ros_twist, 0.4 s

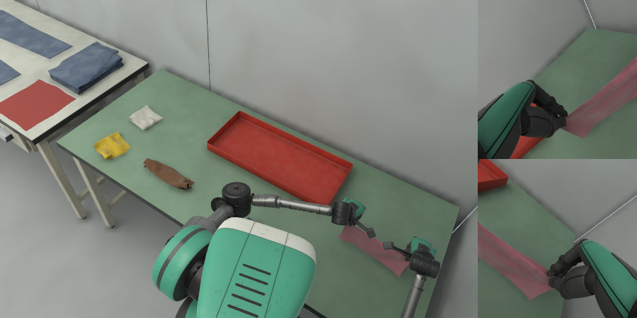R 577 -284 158, 13 0 -99, 99 8 13, 0, tips 16 40 124, 25 49 125, 6 49 125, -10 43 56, -22 42 51. L 581 -74 156, 11 -1 -99, -99 11 -11, 0, tips 16 -41 125, 24 -51 126, 6 -49 124, -10 -43 56, -22 -42 51. Base. Camera -221 -143 1274, 53 38 -76, 61 -79 3

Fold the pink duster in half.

right_twist: {linear: {x: -0.012, y: 0.001, z: -0.017}, angular: {x: 0.00, y: -0.07, z: 0.00}}
right_gripper: {position: 0.000}
right_thumb: {thumb_x: 0.000, thumb_y: 0.000, thumb_z: 0.000}
right_index: {index_x: 0.000, index_y: 0.000, index_z: 0.000}
right_middle: {middle_x: 0.000, middle_y: 0.000, middle_z: 0.000}
right_ring: {ring_x: 0.000, ring_y: 0.000, ring_z: 0.000}
right_little: {little_x: 0.000, little_y: 0.000, little_z: 0.000}
left_twist: {linear: {x: -0.012, y: 0.000, z: -0.018}, angular: {x: 0.00, y: -0.06, z: 0.00}}
left_gripper: {position: 0.000}
left_thumb: {thumb_x: 0.000, thumb_y: 0.000, thumb_z: 0.000}
left_index: {index_x: 0.000, index_y: 0.000, index_z: 0.000}
left_middle: {middle_x: 0.000, middle_y: 0.000, middle_z: 0.000}
left_ring: {ring_x: 0.000, ring_y: 0.000, ring_z: 0.000}
left_little: {little_x: 0.000, little_y: 0.000, little_z: 0.000}
cmd_vel: {linear: {x: 0.000, y: 0.000}, angular: {z: 0.000}}
